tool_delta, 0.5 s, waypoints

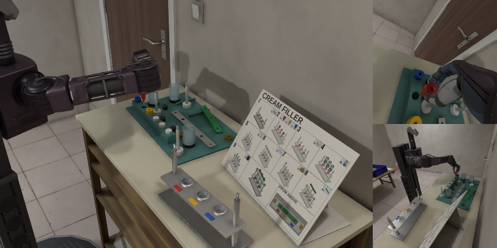R -188 736 1482, 0 100 0, -5 0 100, 22, tips 14 21 104, 20 55 105, 5 57 105, -8 34 51, -18 33 47. Base. Camera 862, 0 52 85, 100 1 0

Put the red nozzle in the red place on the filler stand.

R428422435500500530485t500510498i499496499m500494498r500501497l500500497 B500500500
